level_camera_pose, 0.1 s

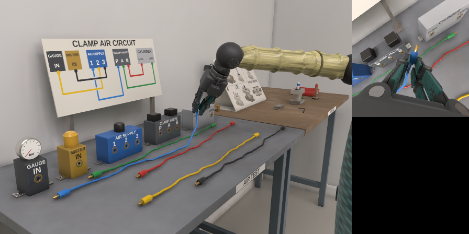R 84 244 1122, -39 82 42, 92 36 14, 14. Camera 377, 0 25 97, 100 0 0
R521561530461582542592536514014

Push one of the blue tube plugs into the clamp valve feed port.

R515561522459583539589527537008
